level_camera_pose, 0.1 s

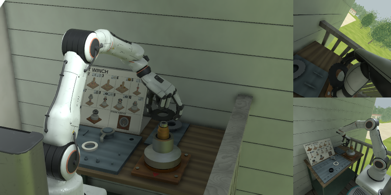R 77 761 1501, 1 100 2, 92 0 -39, 102, tips 22 4 177, 34 127 178, 9 127 178, -14 60 79, -31 60 72. Base. Camera 952, 0 42 91, 100 -1 0
R519690625501600502592500461102t500500500i500500500m500500500r500500500l500500500 B500500500

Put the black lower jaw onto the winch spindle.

R519680614500600500588500452088t501518501i499491500m500491499l501500500
